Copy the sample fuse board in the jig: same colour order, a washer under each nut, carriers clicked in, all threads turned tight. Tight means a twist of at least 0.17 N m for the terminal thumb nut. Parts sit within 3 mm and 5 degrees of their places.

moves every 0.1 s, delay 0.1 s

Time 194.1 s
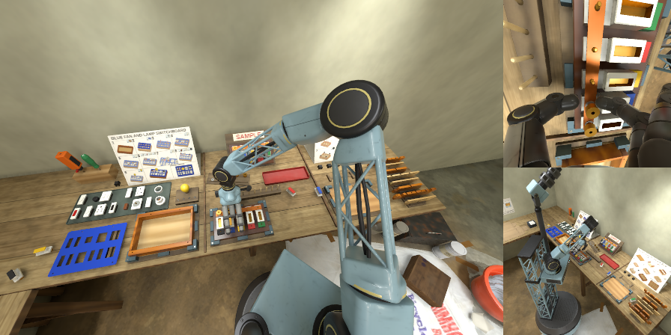C552 R473698340503598483519482403026t500475657i530625657m500524660r470624657e556553331 E535552

R469500502m500495498
R481501505
Rm500496499
Rm500499500
hold
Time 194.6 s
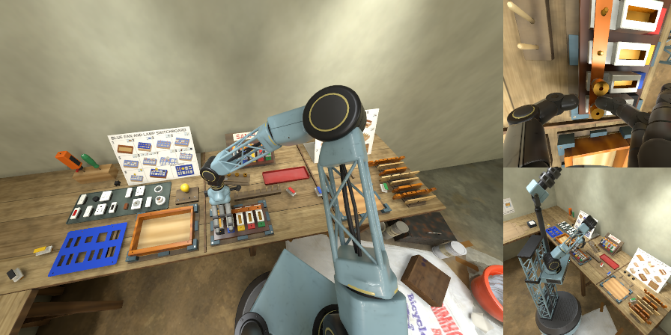C552 R463698341504599483519483403025t500474658i530625657m500523660r470624657e548556333 E535552

R501500496
R504498482m500501500
R508496472
R517496483
R526499500
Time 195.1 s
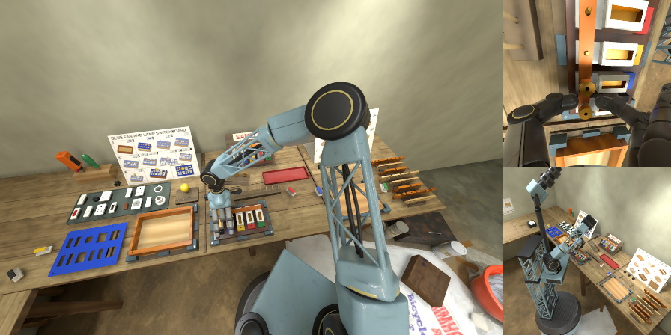C552 R464698334503599484519483403026t500474658i530625657m500523660r470624657e548552331 E535552

R532500503t500500499
R533501499t500504498
R518502510
R499504524t500507498
R484504517t500502499
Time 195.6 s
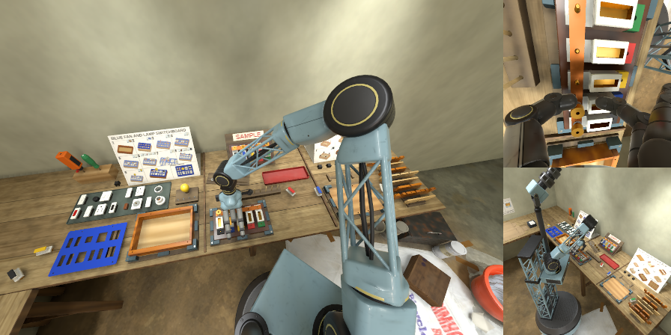C552 R476697337503599484519484403027t500473658i530625657m500524660r470624657e556550330 E535552

R476502500t500501500
R471499496t500499500
R470499499m500496499
R484499488m500494498
R502496474
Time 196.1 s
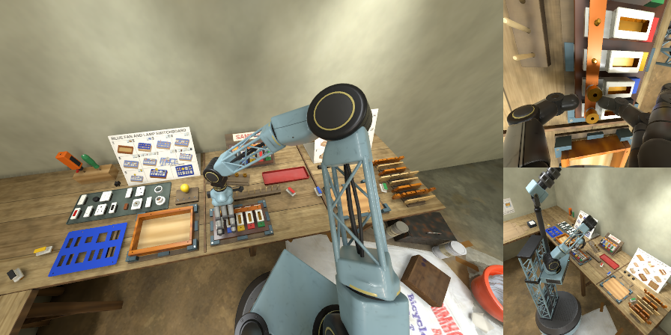C552 R463698339503599483519483403027t500475657i530625657m500525660r470624657e548554331 E535552

R518495482m500499500
R526498499
R532501504
R534502499
R519502509t500506499
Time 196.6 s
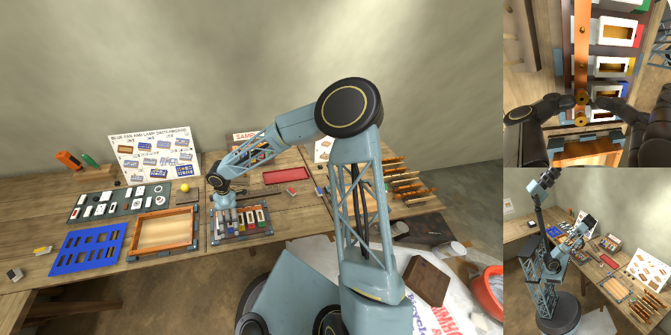C552 R472697335503599484519484403030t500469659i530625657m500523660r470624657e554550328 E535552

R499504523t500506499
R484504517t500502500
R476502501
R471498496t500499500
R470499499
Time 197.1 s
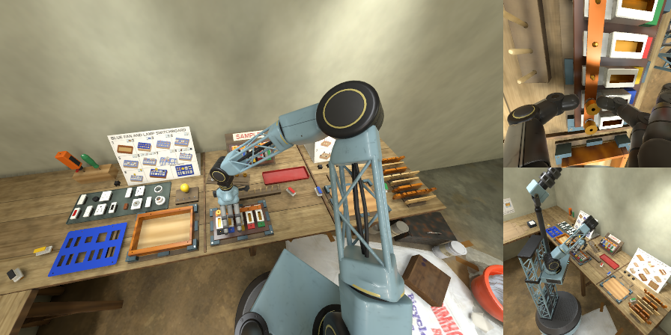C552 R469698340503599483519483403029t500475658i530625657m500528662r470624657e550554332 E535552

R484499488m500495498
R502496474e498493495
R518495482
R527499499
R532501504
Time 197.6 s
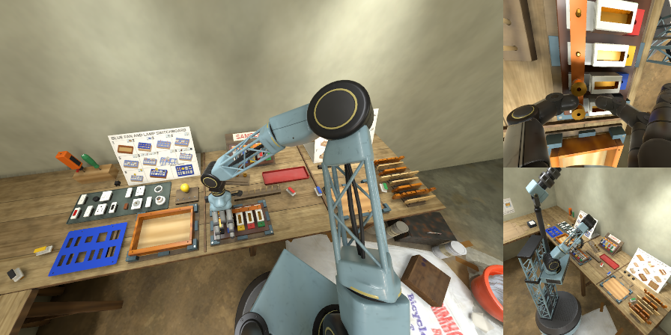C552 R467697334503599484519484403027t500473658i530625657m500523660r470624657e551551330 E535552

R534502499
R519502509t500506499
R499504523t500506499
R484504517t500502500
R476502501
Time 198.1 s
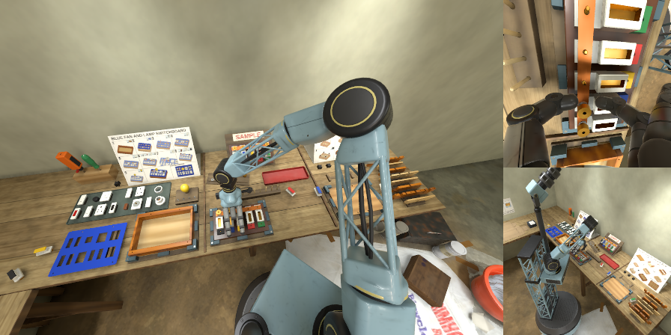C552 R474698340503599483519483403025t500475658i530625657m500523660r470624657e556553331 E535552

R471499496
R470499499
R484498488m500495498
R503496474
R518495482
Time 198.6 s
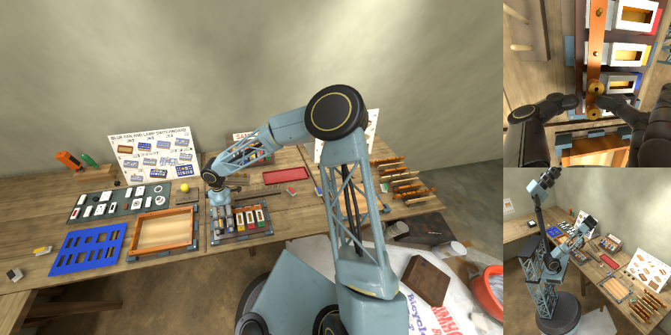C552 R464698336504598483519483403025t500475658i530625657m500523660r470624657e549553330 E535552

R526499499
R531501504m500501500
R534501500
R520502509t500506498
R500504523t500506497
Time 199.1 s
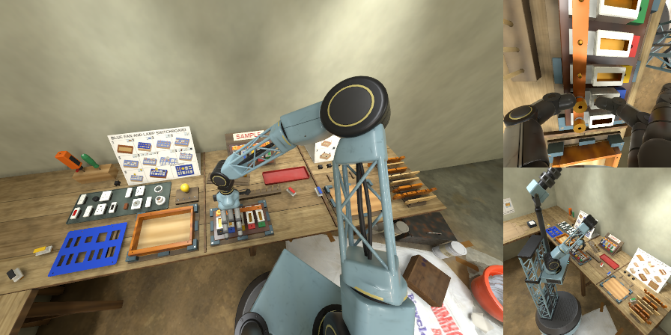C552 R475697335503599484519483403030t500471659i530625657m500524660r470624657e556549329 E535552

R483505517t500502499
R476502500
R471498495t500499500m500499500
R470499502t500499500m500495499
R481501505
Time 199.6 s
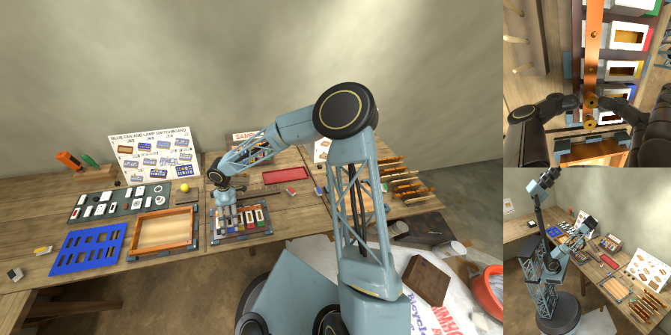C552 R467698340503599483519483403029t500475658i530625657m500528661r470624657e551554333 E535552

hold
hold
Rm500501500
R501500496m500501500
R504498482
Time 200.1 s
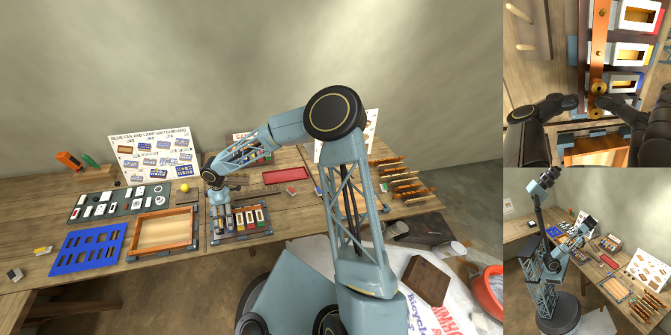C552 R463698340503599483519483403026t500474658i530625657m500523660r470624657e548556333 E535552

R509496472
R517496484
R525498500
R532500503
R533501499
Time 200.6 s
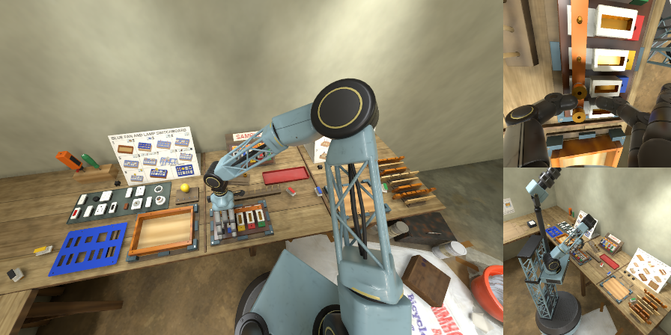C552 R470697335503599484519484403031t500470659i530625657m500524660r470624657e554550329 E535552

R519503510t500507499
R499504524t500506499
R484504517t500502500
R476501500
R471499496t500499500
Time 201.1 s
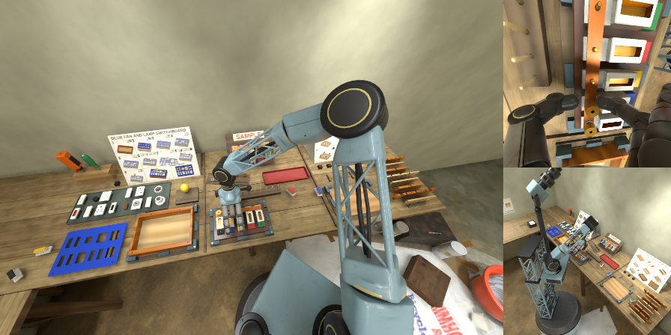C552 R472698340504598483519482403027t500475658i530625657m500526661r470624657e554553331 E535552

R470500500m500496499
R486501494499500500500m500494498
R505500485498500500500m500497499
R517499490497500500500
R519500500496499499500
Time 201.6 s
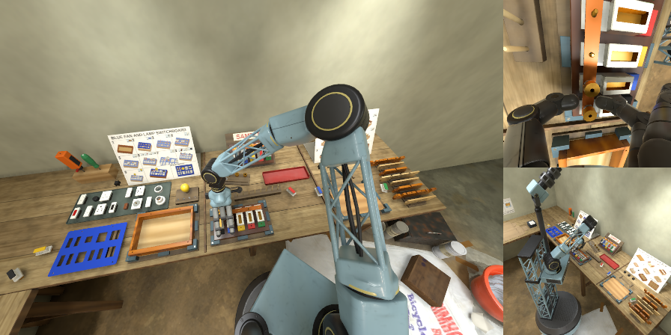C552 R465698336504598481519481404025t500474658i530625657m500523660r470624657e550555333 E535552

R513502504497494499500
R505501501499489500500
R501500498500487500500
R500500499500487500500
R500500500500487500500
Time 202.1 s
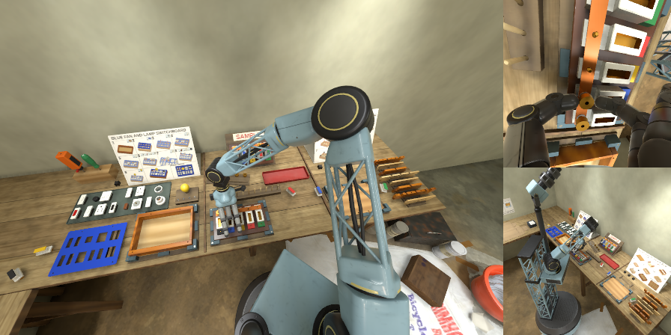C552 R470698337507598479531478408026t500474658i530625657m500523660r470624657e553557334 E535552

R500499499500488500500
R501500499500493500500
hold
R501500500
Rt500501500m500498500
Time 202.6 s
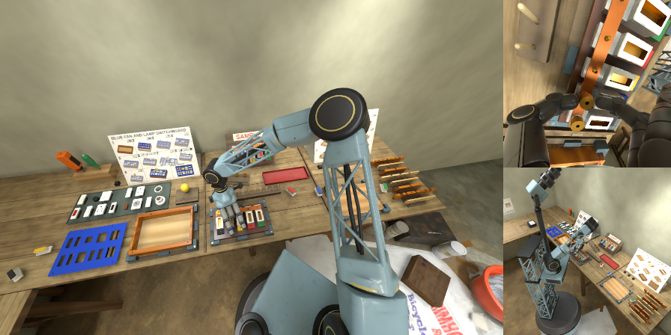C552 R470699337511597480546478414026t500474658i530625657m500523660r470624657e552559335 E535552

Rt500505500m500495500
Rt500508500
Rt500500499m500499499
Rt500505496i500498502m500489494r500496503
Rt500511493i500494505m500480488r500493506
R501500499500502500500t500515491i500491508m500475485r500492506
R501499500500508500500t500514492i500492507m500477486r500492506
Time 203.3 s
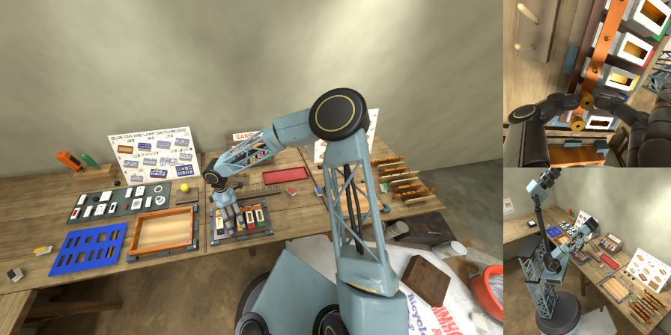C552 R470699337511597480546478414020t500477657i530622659m500520659r470621660e552559335 E535552

R501499500500515500500t500516492i500492506m500475486r500492506
R501499500500518500500t500515493i500492505r500492505
R501499500500518500500i500495504r500492505
R501499499500518500500r500492505
R501499499500518500500i500502499r500492505
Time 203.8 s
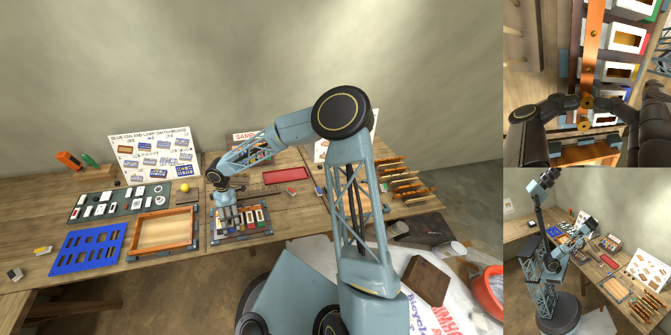C552 R470699337505598479520478404018t500478657i530607671m500519659r470607669e553555333 E535552

R501499499500518500500r500492505
R501499499500519501500r500492504
R501499499500519501500
R502499499499517500500
R502499499499511500500r500497501
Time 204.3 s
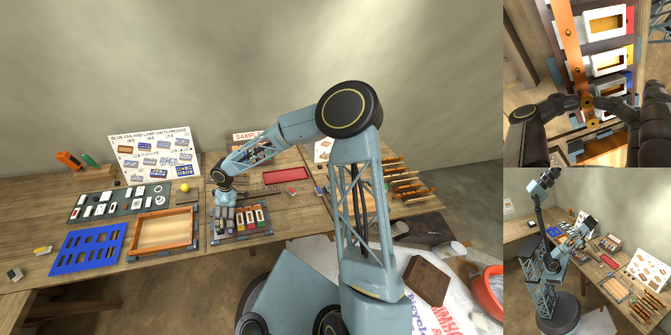C552 R469699337498598479490479403018t500478657i530607671m500519659r470597675e554552331 E535552

R502499499500505500500
hold
hold
R502499499499507501500
R502499499500513501500
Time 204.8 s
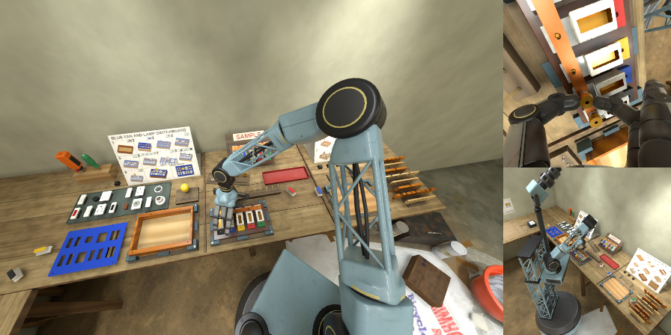C552 R469699337496598479479478405017t500477657i530607671m500518659r470594676e554550330 E535552

R502499499500515500500
R502499499500515500500
R502499499499516500500
R502499499499516500500
R502499499500515501500
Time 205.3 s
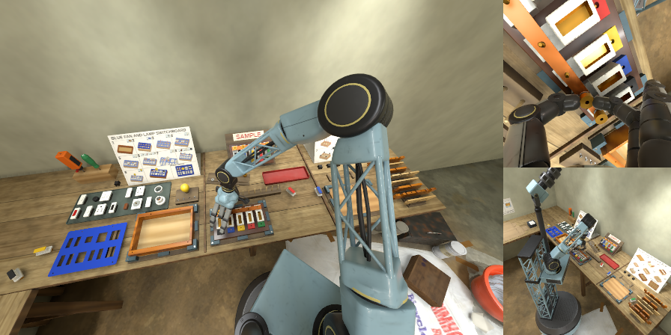C552 R469699337490598481456478413017t500478657i530607671m500518659r470594676e553547327 E535552

R502499498500514501500
R501499499500510500500
R501499499500505500500
hold
hold
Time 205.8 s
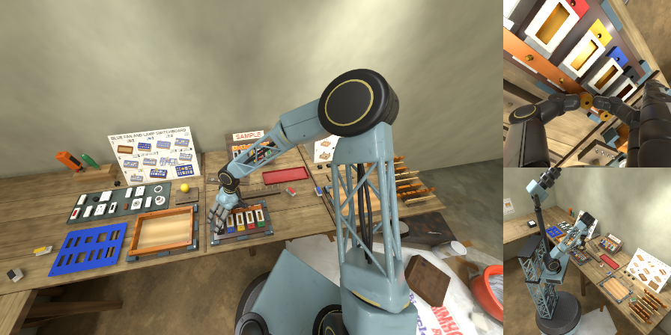C552 R469699337486598483439478424017t500478657i530607671m500518659r470594676e552544324 E535552

R501499499499501500500t500511495i500501499m500482490
Rt500504498i500501500m500493497
Rt500499500i500501500m500499500
Rm500500499
Rt500499500
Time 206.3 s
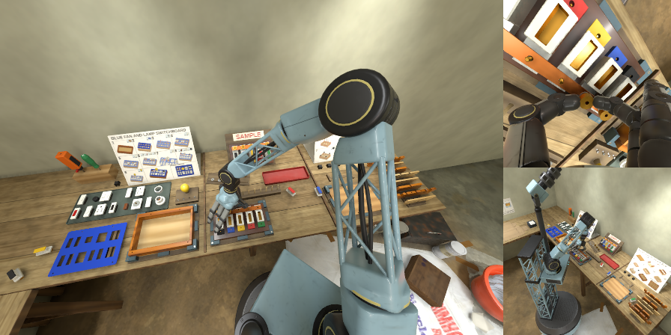C552 R469698337486598483439478424020t500476657i530607671m500520660r470594676e552544325 E535552

Rm500500499
R500500500t500498500m500502500
Rt500498500
Rt500498499m500502499
Rm500501500
R501500499500499500500t500499500i500506496m500501500r500509496
R501500499500493500500t500501501i500512492r500519490
R501500500500487500500t500501501i500509493m500501500r500520489
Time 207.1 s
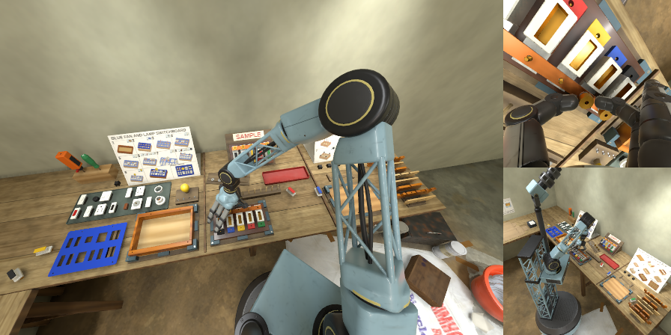C552 R469699337486597483439478424025t500474656i530607671m500522660r470596676e552544325 E535552

R501500500500484500500i500512490r500516489
R501500499500483500500i500510492r500511491
R500499499500483501500r500508493
R501500500500484500500i500508493
R501500500500484500500i500504496
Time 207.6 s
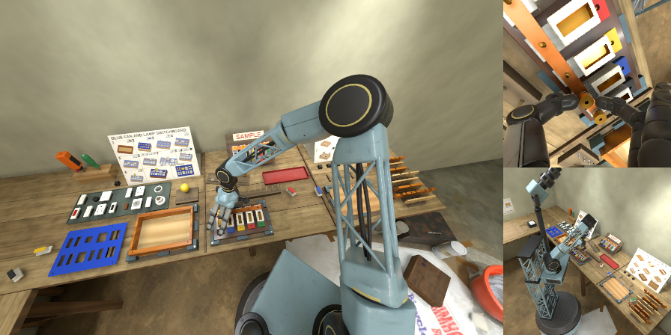C552 R469698337491597479463478410025t500474657i530620661m500523660r470620660e554549329 E535552

R500500499500483500500i500502498
R501500499500484500500i500503497
R501500500500484500500
R501500499500484500500
R501500499500484500500i500505496r500501499
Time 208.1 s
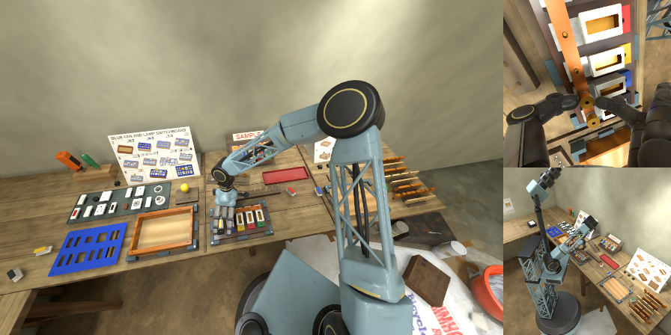C552 R470698337499597478495478403025t500474657i530621661m500523660r470623658e555554332 E535552

R500500499501484500500r500502499
R500500500501485500500i500503497
R501500500500490500500
R501500500500496500500
R501500499500494500500
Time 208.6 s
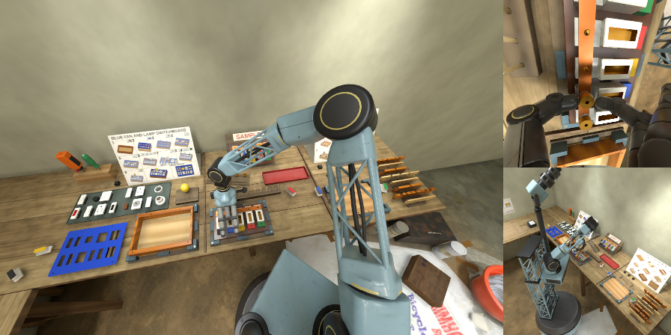C552 R470698337504598478518478404025t500474657i530624657m500523660r470625657e554556333 E535552

R500500499500490500500
R501500499500487500500
R501500499500487500500
R501500499500487500500
R501500500500488499500
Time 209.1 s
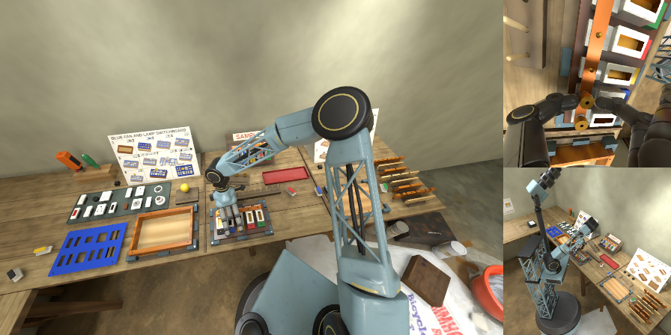C552 R470698337508598480538478410025t500474657i530625657m500523660r470625657e553558335 E535552

R500500500500493500500
hold
hold
Rt500501500m500499500
Rt500505500m500495500
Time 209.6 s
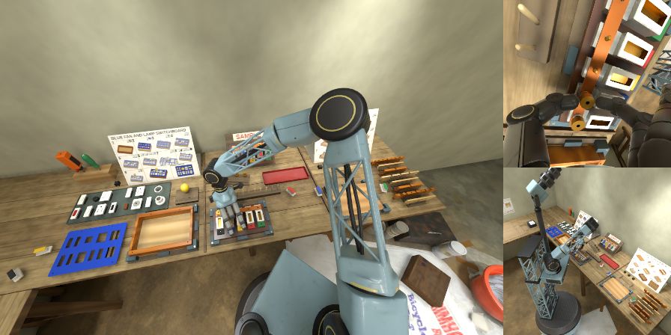C552 R470698337510597480545478414025t500475657i530625657m500523660r470625657e553559335 E535552

Rt500508500m500492500
Rt500499500m500500501
R501500499t500504497i500497503m500491495r500498502
Rt500510494i500493506m500481489r500494505
Rt500515491i500493506m500475484r500492506
R501500500500507500500t500514492i500492506m500477486r500492506
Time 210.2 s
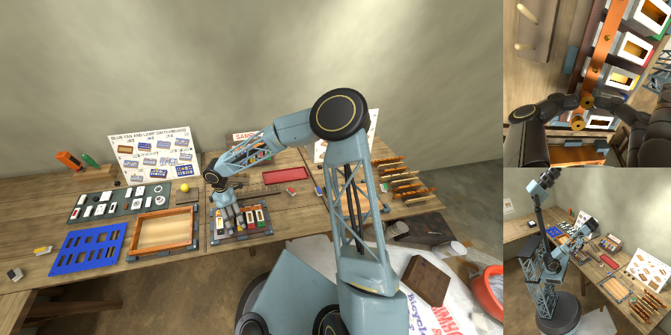C552 R470699337510598480545478414019t500477657i530620661m500520659r470621660e553559335 E535552

R501499500500515500500t500516493i500492506m500476486r500492506
R501499500500518500500t500515493i500492506r500492505
R502499500500518500500i500492505r500492505
R502499499500518500500i500492505r500492505
R502499499500519500500i500492505r500492505
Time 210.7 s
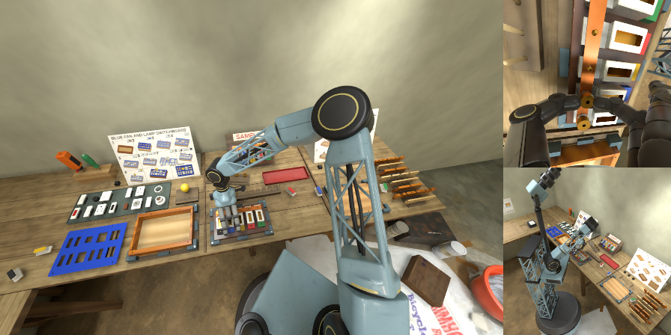C552 R469699337505598479524478405017t500479656i530610669m500519659r470609668e553556334 E535552

R502499499500519500500i500492505r500492505
R502499499500519500500r500492504
R501500499500518500500
R501500499500517500500i500499500r500496502
R501499499499512500500r500497501
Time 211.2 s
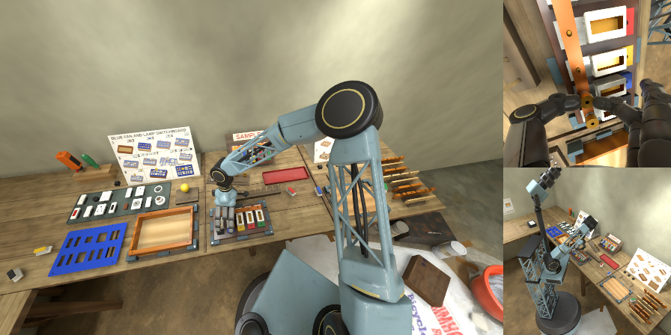C552 R469699337498598479488479403017t500479656i530600675m500519659r470597675e554552330 E535552

R501499499499506501500
R501500499500503501500i500497501
hold
hold
R501500499500507500500i500497501
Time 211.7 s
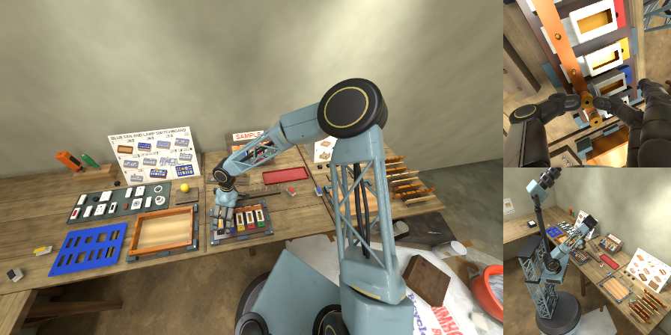C552 R469698337495598479480478404017t500479656i530597675m500519659r470595676e554551330 E535552

R501500499500515500500
R501499499500518500500
R501499499499517500500
R501500499500511500500
R501500499500506500500
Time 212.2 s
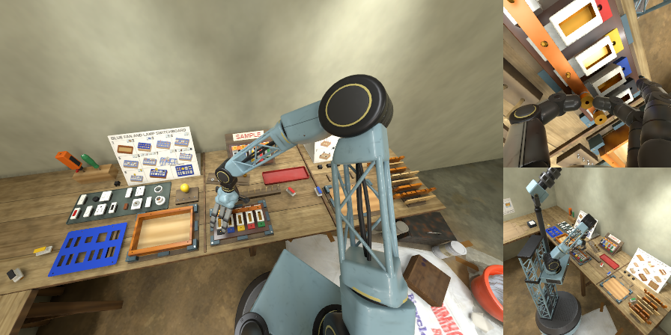C552 R469698337491598480459478411017t500479656i530594676m500519659r470595676e554548328 E535552

hold
hold
Rt500511495m500482491
Rt500504498m500493497
Rt500499500m500499500
Rm500500499
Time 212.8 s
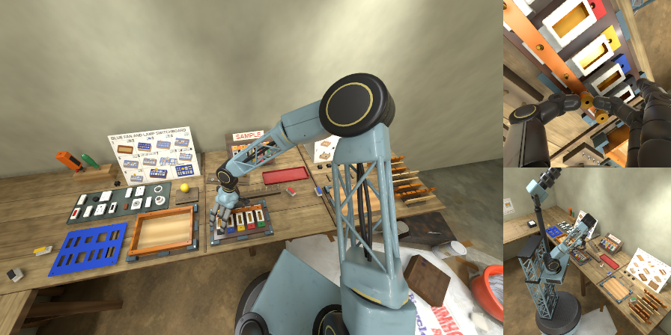C552 R469698337490598481455478413019t500478657i530594676m500520660r470595676e554547327 E535552

Rt500499500
Rm500500499
Rt500498500m500501500
Rm500502500
R500499499
R500494499t500499500
R501489499501500500500
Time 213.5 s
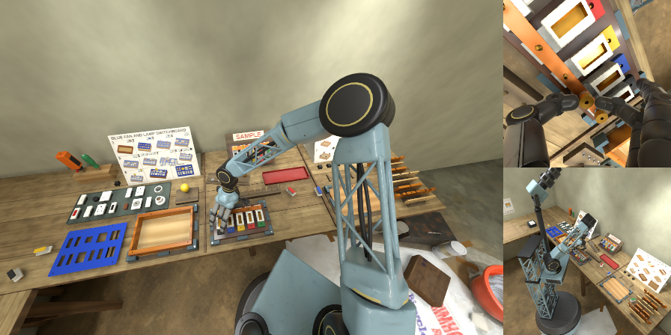C552 R469698337490598481455478414024t500475657i530594676m500522659r470595676e554547327 E535552

R501486499504500498500m500499500
R500487499506500497500i500502499m500499500r500502499
R499489499506500497500i500515492m500501500r500515492
R501492500504500497500t500500501i500520489r500520489
R501494499503500498500i500520488r500517490
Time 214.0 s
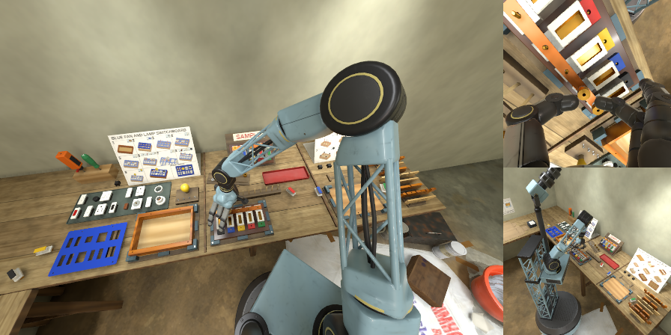C552 R469692337493599488454486412025t500474656i530602672m500522659r470603672e550540321 E535552

R501497499502500499500t500500501i500516489r500514490
Ri500511492m500500501r500511491
Ri500507494r500509493
hold
hold
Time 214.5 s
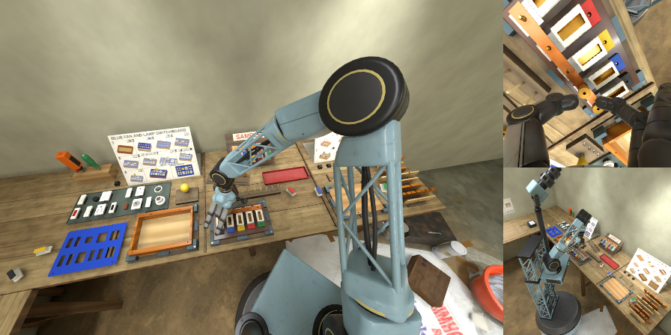C552 R469691337495599490454489412026t500474657i530622659m500523660r470624658e548537318 E535552

R500491500t500504501m500497500
R499483503500502500500t500502500i500502498m500497499
R494479512501507499500t500506498i500499500m500491496r500497503
R488481523501512498500t500502500i500503497m500498500r500500499
R479488539501519497500t500502499i500503497m500496499r500499500
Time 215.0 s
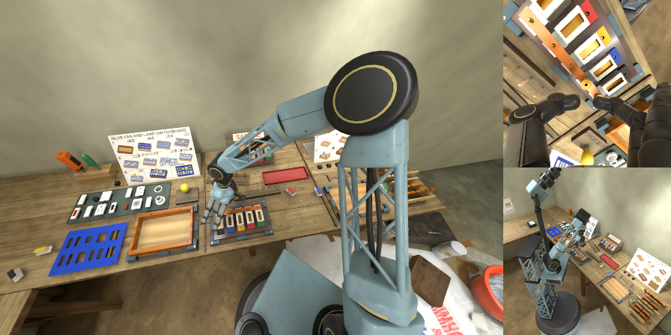C552 R467684341495600492448490415016t500478657i530619662m500518658r470623658e549535316 E535552

R472495551501526496500t500505498i500501499m500492497r500496503
R469499558502529496500t500500501i500503497m500502501r500502499
R468500558503530497500t500499501i500503497
R469500557503530497500i500507494
R470501556504529497500
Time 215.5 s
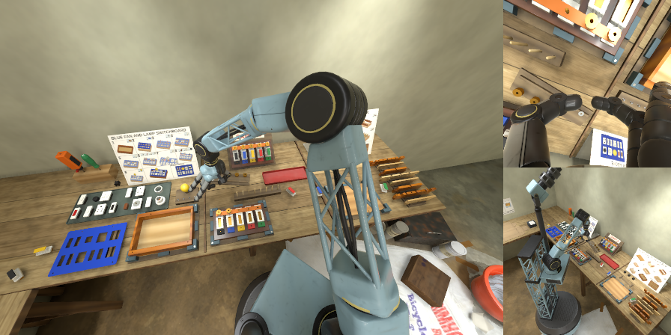C552 R450681372498600495410496456016t500479658i530618663m500519660r470625657e531546322 E535552

R473507550504525498500
R479514540504520499500
R486525527503514499500i500502498
R491534517502509500500
R496534508502504500500
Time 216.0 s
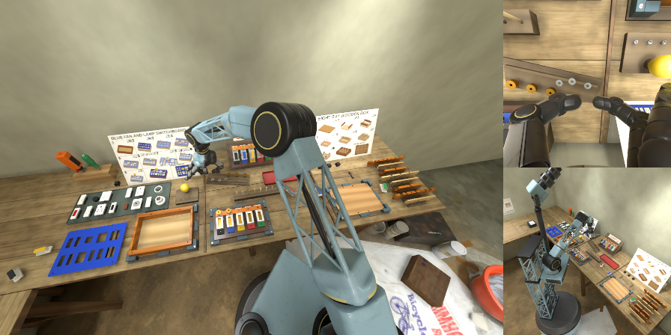C552 R439691391500600499401500488017t500478658i530623659m500519660r470624657e516562328 E535552

R501528502i500503497
R501517498i500503497
R501509499
R501504500
hold
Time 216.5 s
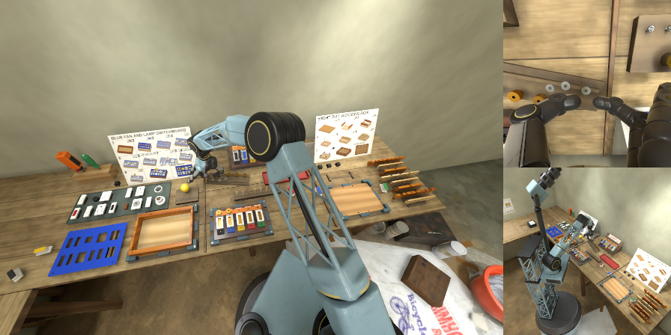C552 R438699392500600500401500489018t500478658i530622659m500519660r470624657e514567330 E535552

hold
hold
hold
R502505499
R502511499
R502514499
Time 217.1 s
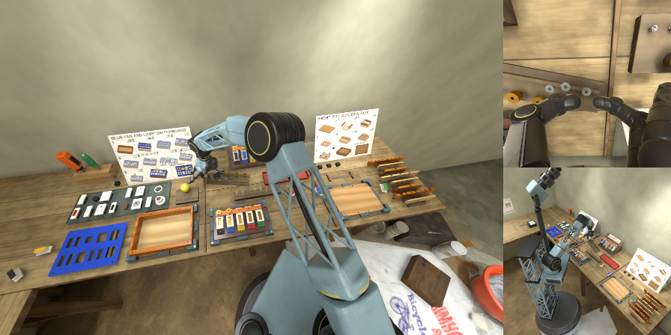C552 R439701392500600500401500489018t500478658i530622659m500519660r470624657e514567330 E535552

R501512500500500501500
R501508499
R501506499
hold
hold
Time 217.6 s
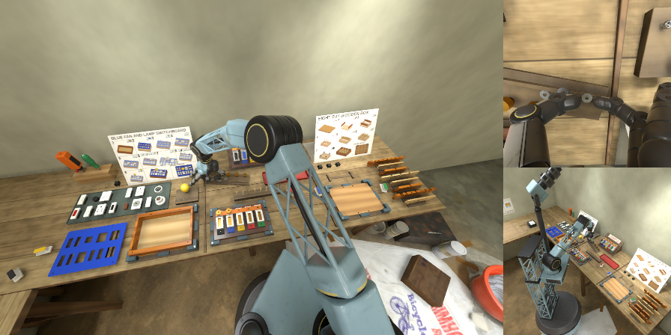C552 R439706392500600500401500489018t500478658i530622659m500519660r470624657e513570331 E535552

hold
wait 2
R501501499
hold
R501501500t500502500i500503498m500499500
Rt500505500m500495500
